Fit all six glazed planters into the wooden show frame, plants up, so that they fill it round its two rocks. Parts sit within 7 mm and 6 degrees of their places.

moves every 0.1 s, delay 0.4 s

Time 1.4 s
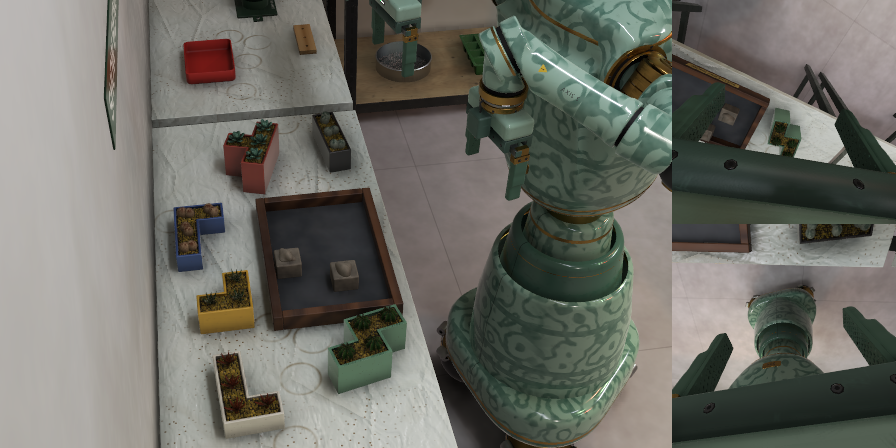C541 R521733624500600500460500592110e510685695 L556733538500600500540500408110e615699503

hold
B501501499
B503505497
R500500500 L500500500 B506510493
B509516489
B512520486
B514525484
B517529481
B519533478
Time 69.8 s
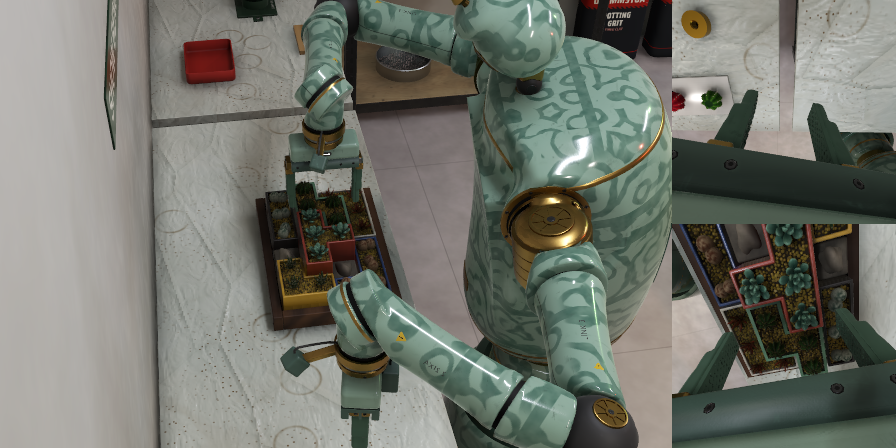C541 R490766571499600499401499485097e500717642 L505761441501600500506500600051e567719407

R493485549
R492486548
R493489543
R494493537
R496499526
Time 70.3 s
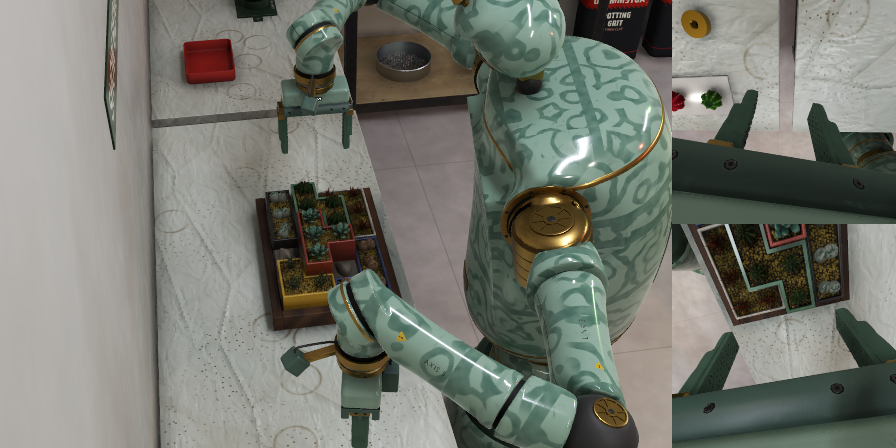C541 R487757595499600499401499485097e515712661 L505761441501600500506500600051e567719407

R498502517501500500500
R499502508
hold
hold
hold
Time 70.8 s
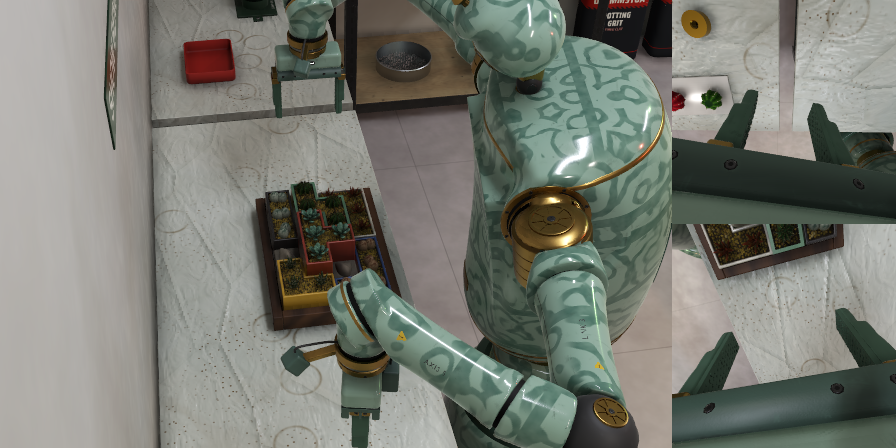C541 R484754612499600499401499485097e526711670 L505761441501600500506500600051e567719407

hold
hold
hold
hold
hold
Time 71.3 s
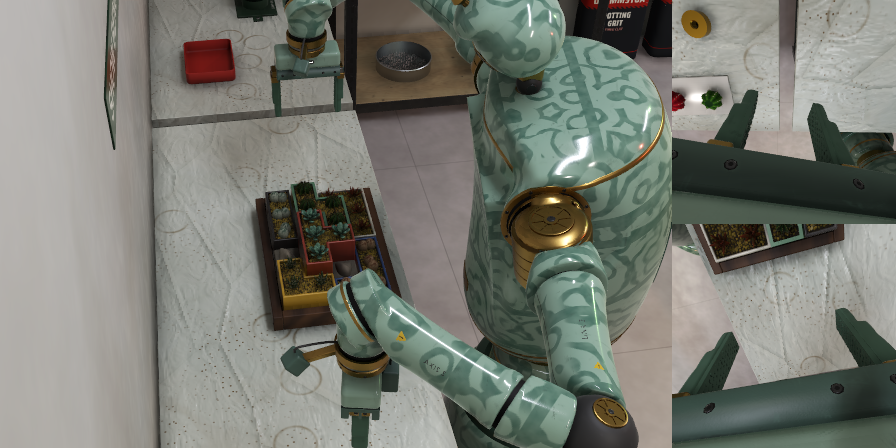C541 R484754613499600499401499485097e526711670 L505761441501600500506500600051e567719407

hold
hold
hold
hold
hold
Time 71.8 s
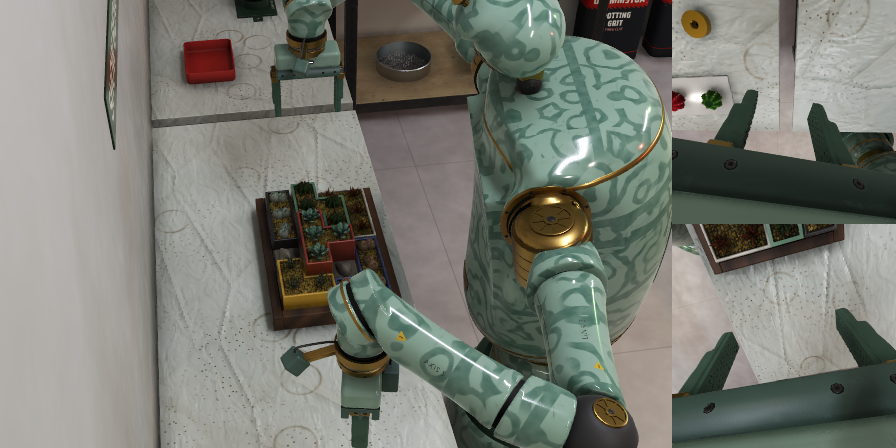C541 R484754613499600500401499485097e526711670 L505761441501600500506500600051e567719407

done
